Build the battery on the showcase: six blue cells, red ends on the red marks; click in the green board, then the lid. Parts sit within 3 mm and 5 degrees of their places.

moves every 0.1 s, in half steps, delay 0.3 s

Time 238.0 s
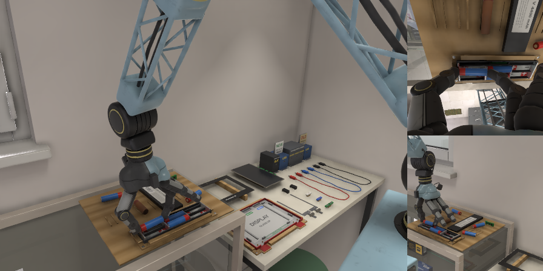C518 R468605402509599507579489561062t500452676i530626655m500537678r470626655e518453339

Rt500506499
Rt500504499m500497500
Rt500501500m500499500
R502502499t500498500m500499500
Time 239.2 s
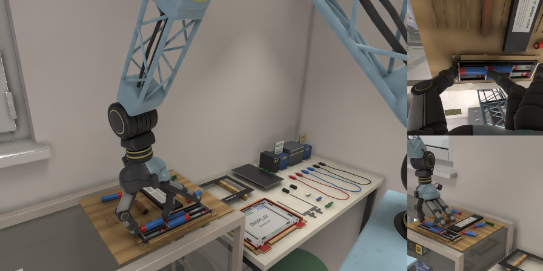C518 R469605401509599507579489561071t500448677i530626655m500542678r470626655e519453339

R528476521498500501500i500499501m500499500r500499501
R546488536497500503500t500502500e523482521
R555494543e522482528
R552498540499502503500e521484531
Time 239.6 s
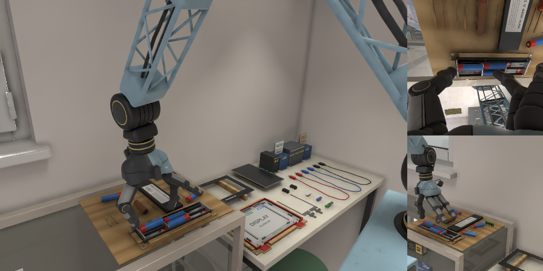C518 R471599403508599507579489561081t500446676i530625656m500551678r470625656e523449340

R534504526498500501500e511492523
R518510514
R506518504500500500500
R503524501
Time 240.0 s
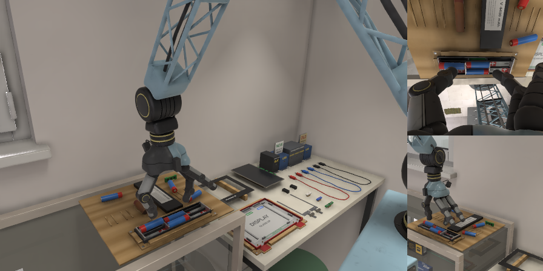C518 R481599411506600505579492561080t500447676i530625657m500550678r470625657e527446345

R501526502
R500526500
R499524498
R500524500
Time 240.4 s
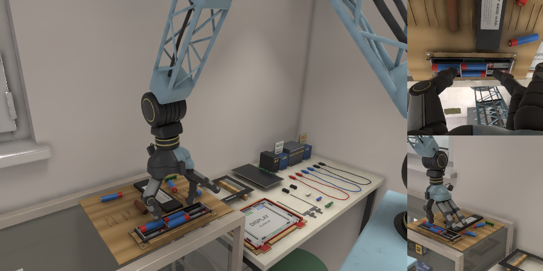C518 R482603412506600505579493561079t500448676i530625657m500550678r470625657e525448347

hold
hold
hold
R503514501
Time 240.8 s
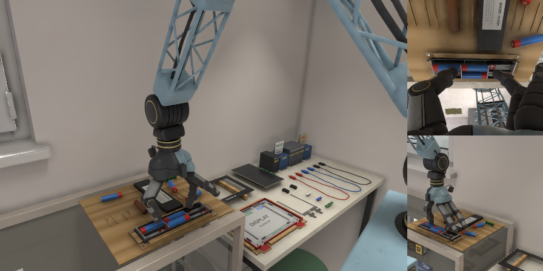C518 R482604411503600503579496561078t500449675i530625657m500550678r470625657e526448349

R503506501
R500494500t500499502
R496482501
R485478506t500500501
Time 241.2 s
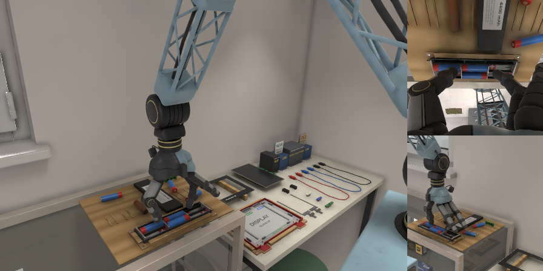C518 R482604412503600503579496561079t500448675i530625657m500550678r470625657e526447350

R472482515501502497500t500500499
R447492529500504500500t500501499
R425498540500506500500
R406500552498508501500
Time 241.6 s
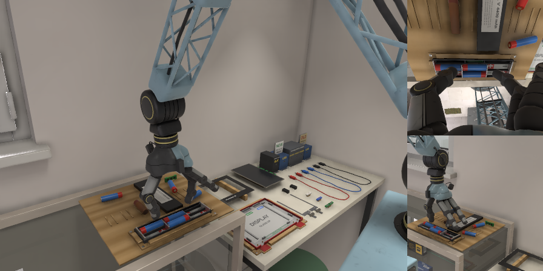C518 R479600413506600504579493560079t500448677i530625657m500550678r470625657e525448347

R392502559499508503500
R384502565500508504500
R381502564500508504500
R388500561498508505500
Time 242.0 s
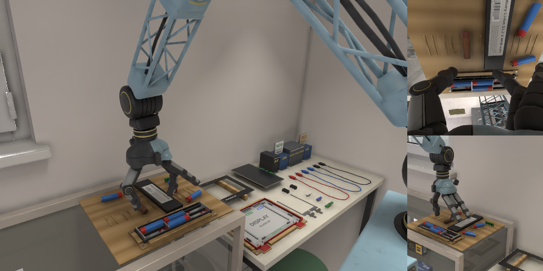C518 R464600421506600503582493557079t500448676i530625657m500550678r470625657e518454350

R400502556498508505500
R421504546500506504500
R440508534499504503500
R462512519
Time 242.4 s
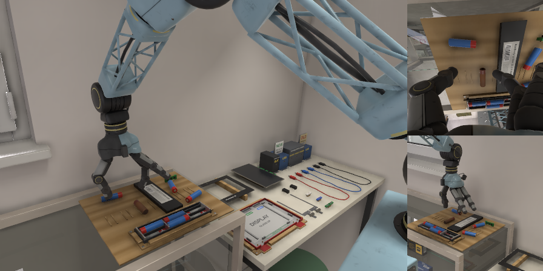C518 R438600436505600502586495552078t500448676i530625657m500550678r470625657e503473361

R481516512501502504500
R493516505
R498510501
R501506502500500500500
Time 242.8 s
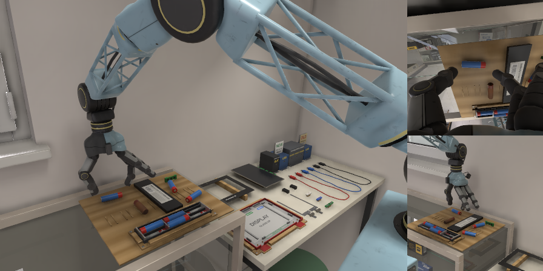C518 R429603441504600501587496550078t500448676i530625657m500550678r470625657e499481366

hold
hold
hold
R500502500
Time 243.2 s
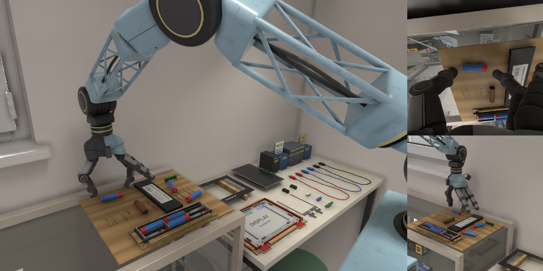C518 R429604441503600502587496549078t500448676i530625657m500550678r470625657e498482366

R500506500
R502510499
R503512501
R503512501
R500512500
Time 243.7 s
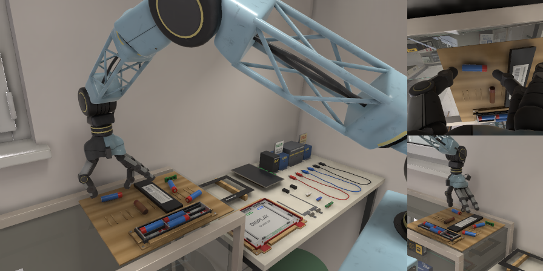C518 R429605441503600502587496550078t500448676i530625657m500550678r470625657e498482366

R500512500
R500512500
R501510502
R500506500
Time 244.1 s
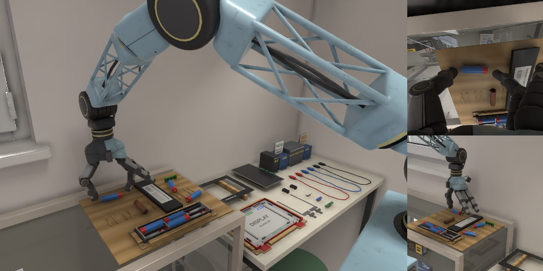C518 R429608441503600502587496550078t500448676i530625657m500550678r470625657e498483367

hold
hold
hold
Rt500505500i500501499m500494500r500501499
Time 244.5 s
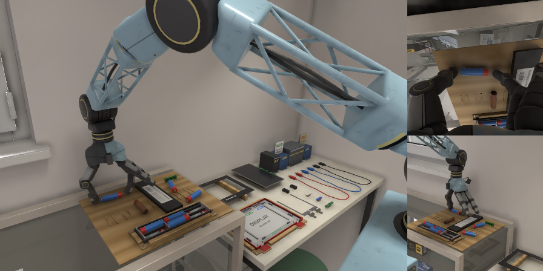C518 R429609441503600502587496550078t500448676i530625657m500550678r470625657e497484367

hold
Rm500494500
Ri500501499m500495500r500501499
Rm500495500
Rm500495500
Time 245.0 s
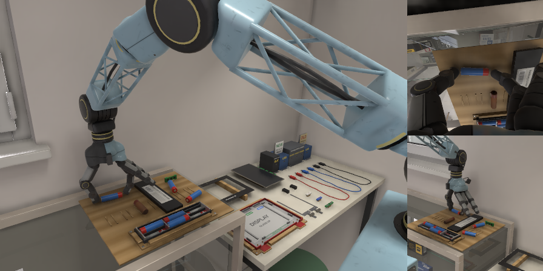C518 R429609441503600502587496550069t500452676i530626656m500545678r470626656e497484367

Rm500495500
Rm500495500
Rm500495500
Rm500495500
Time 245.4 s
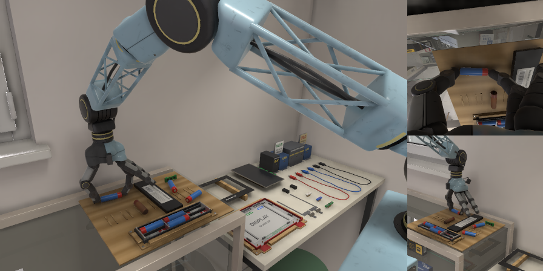C518 R429609441503600502587496549063t500453676i530626655m500539678r470626655e497484367

Rt500501500m500494500
Rt500502500m500494499
Rt500503500m500493499
R502492499t500504500
R502482499
R504468499
R508460493
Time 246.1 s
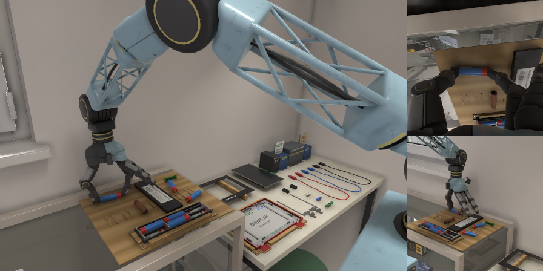C518 R429609441503600502587496550061t500452676i530626655m500537679r470626655e497484367

R519460482500498500500
R532466466500496500500
R551478448501494497500e527448453
R566490433501494497500e531444443
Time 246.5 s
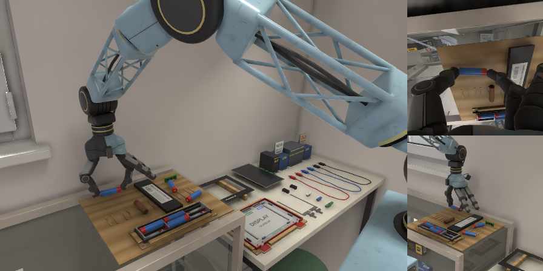C518 R430603440503600502587496550061t500452676i530626655m500537679r470626655e499480366

R579498417501492497500
R589498409500490496500
R595498407502490495500
R593498408502490495500
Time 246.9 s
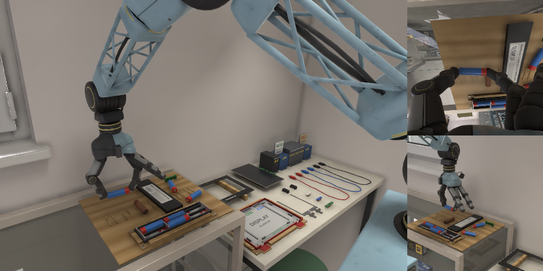C518 R443599426504600503584495554061t500452676i530626655m500537679r470626655e507466354

R584500413500490496500
R575500423500492496500
R558502441500494496500
R543504455501494497500
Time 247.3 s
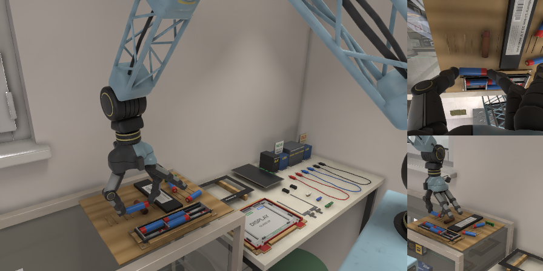C518 R462599407505600505580493560061t500452676i530626655m500537679r470626655e519453343

R524508473
R513512489
R505510496
R502508499499500498500
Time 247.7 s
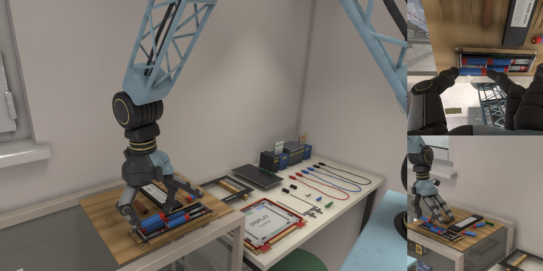C518 R471600397506600506577492563061t500452676i530626655m500537679r470626655e525448337

hold
hold
hold
hold
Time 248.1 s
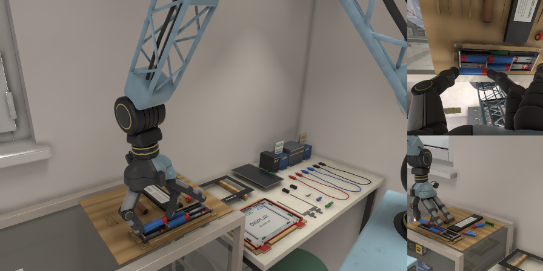C518 R472602397507600506577491563061t500452676i530626655m500537679r470626655e524449337

R501500502
R501504502500502500500
R503508503
R503512501
R503512501
R501510502
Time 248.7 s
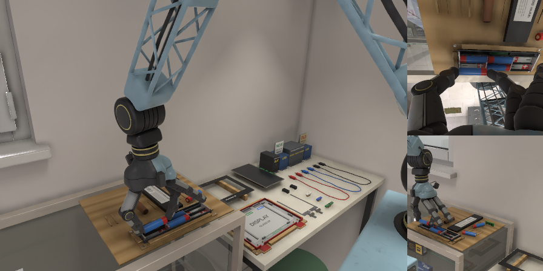C518 R472603397507600505578491562061t500452676i530626655m500537679r470626655e523449338

R501506502
hold
Rt500502499m500497499
Rt500503499m500495499
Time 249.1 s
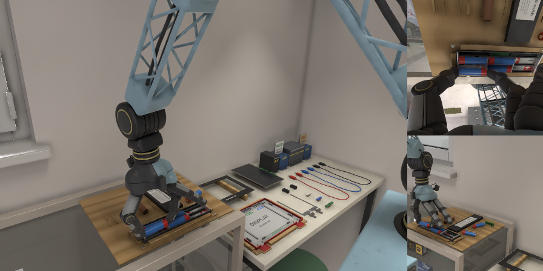C518 R472605397507600506578491562061t500452676i530626655m500536678r470626655e522450338

Rt500504499m500494499
Rt500506499
Rt500507499
Rt500505499m500495499
R498502501t500501500m500498500
R499502503t500499500m500501500
R499502503t500499500
Rt500498500m500501500
Rm500501500
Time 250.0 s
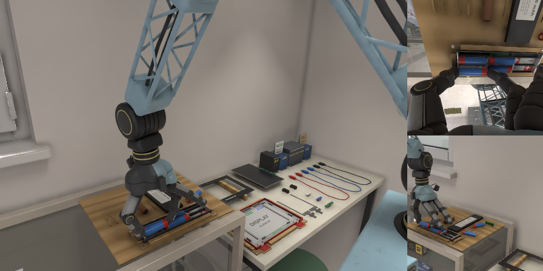C518 R472605397507600506578491562062t500452676i530626655m500537678r470626655e522450338

Rt500496500m500504500
R500494500t500493500m500510500
R501484502t500495500i500499501m500515500r500499501
R506472504m500510500
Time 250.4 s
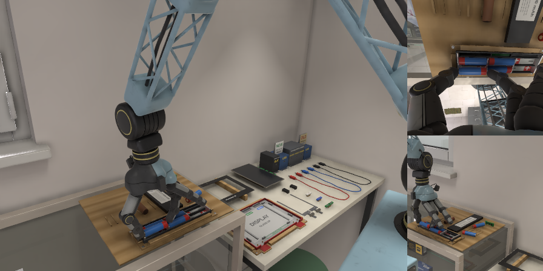C518 R472605397507600506578491562065t500450676i530626655m500538678r470626655e522451338

R513468510t500501500m500504500
R530476523i500499501m500499500r500499501
R547488538t500503500
R557496547498500501500
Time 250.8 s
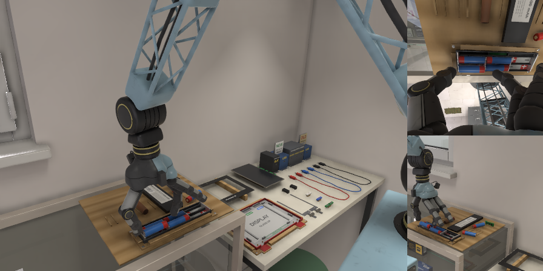C518 R473601398507600506578491562082t500445676i530626656m500551678r470626656e524449338

R556498545
R540502532
R524508518
R511516506
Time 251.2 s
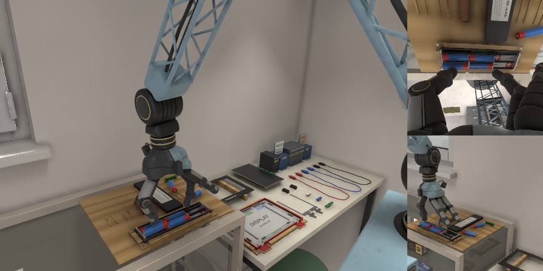C518 R484599407506600505578492562079t500448676i530625657m500550678r470625657e530444344

R503522503
R500524500
R500524500
R499520498
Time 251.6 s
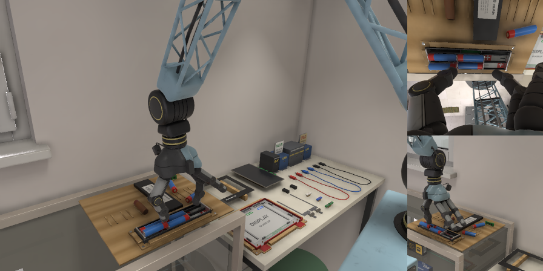C518 R487601409507600505578492562078t500448675i530625657m500550678r470625657e529445346

R500518500t500499501
hold
Rt500498502
R500516500
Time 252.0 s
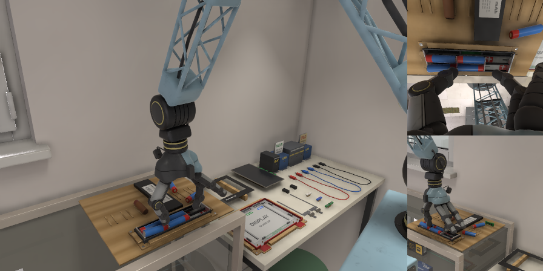C518 R487603409505600504578494563076t500450675i530625657m500550678r470625657e528445348

Rt500497502
hold
R500510500
R500502500t500496502
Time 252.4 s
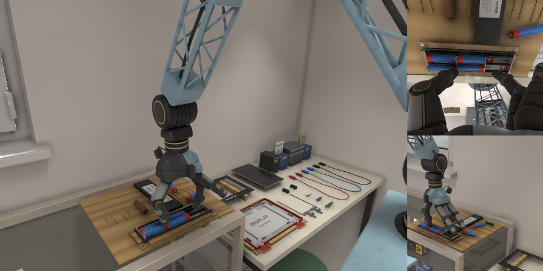C518 R487603409504600503578495563076t500450675i530625657m500550678r470625657e529445349

R494490496
R487480490t500497501
R472480479t500499500
R462488468t500501499
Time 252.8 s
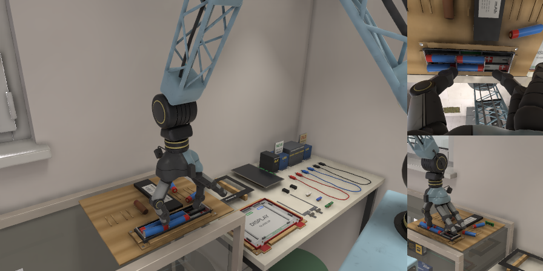C518 R487603409505600504578494562079t500448677i530625657m500550678r470625657e529445348

R461498466t500502499
R468502472
R483508485
R494514496
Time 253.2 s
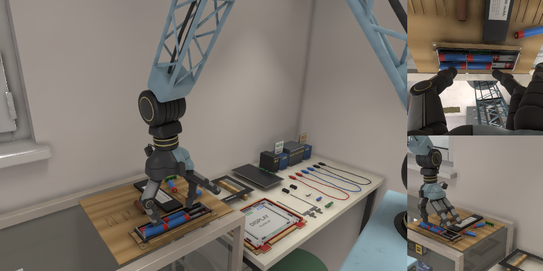C518 R480600403507600505578492562079t500448677i530625657m500549678r470625657e528446342

R498520501
R501520502
R503518501
R501514502
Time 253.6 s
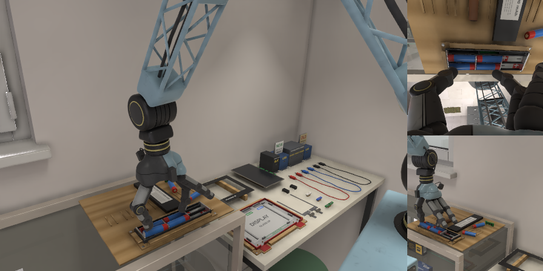C518 R477602401507600505578492562078t500448676i530625657m500549678r470625657e526447341

hold
hold
hold
R503506501
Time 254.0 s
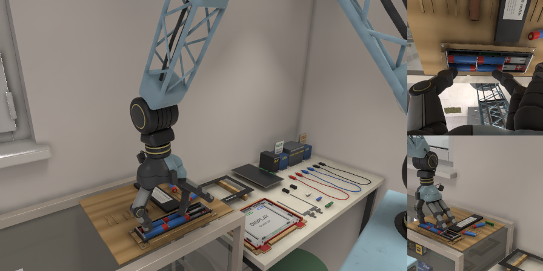C518 R477603401505600504578494563078t500449676i530625657m500549678r470625657e525447343

R503498501
R501488504503500497500
R500480511503494497500
R499480530502482499500
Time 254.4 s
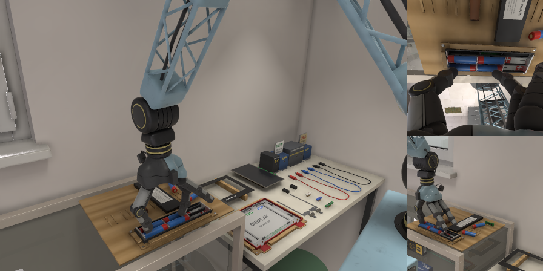C518 R477603401505600504578494563078t500448676i530625657m500549678r470625657e526447343

R500488554500466500500
R498496578498450501500
R498500593498440501500
R497500602496436501500
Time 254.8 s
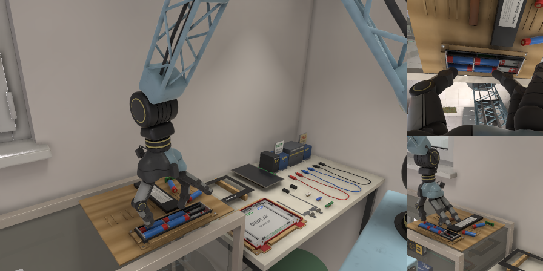C518 R477600407505600506569492572078t500448676i530625657m500549678r470625657e527446346

R497500602496436501500
R498500604497434503500
R495500603499434503500
R496498605499434503500
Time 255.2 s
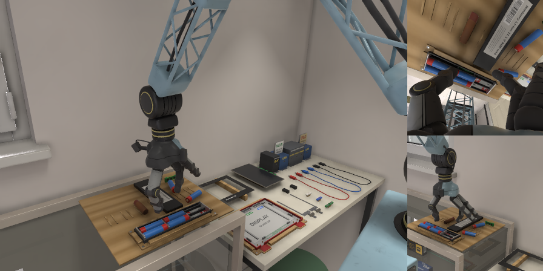C518 R477600427503600505531494595078t500448676i530625657m500549678r470625657e528448363

R495500597498438501500
R497504585498446501500e507522568
R499510563498460501500
R499516535501476502500
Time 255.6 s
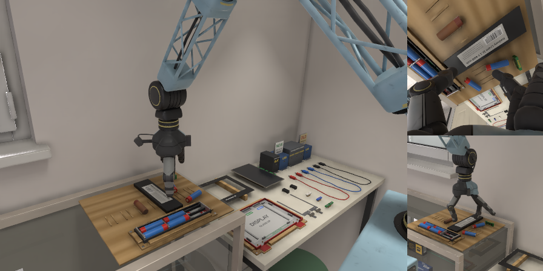C518 R476600448500600504484496599078t500448676i530625657m500549678r470625657e531451381

R500518515501488502500
R501514504
R501510502
hold
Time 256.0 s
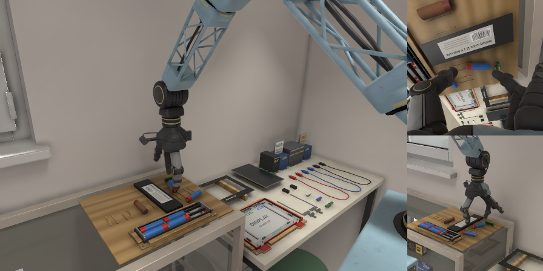C518 R476603457499600503464497593078t500448676i530625657m500549678r470625657e531455390

hold
hold
R500502500
R500506500
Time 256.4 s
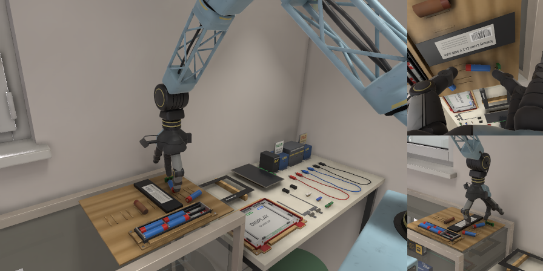C518 R476604457499600503464497593078t500448676i530625657m500549678r470625657e531456390

R500510500
R501512502
R503512501
R502512499
R501510497
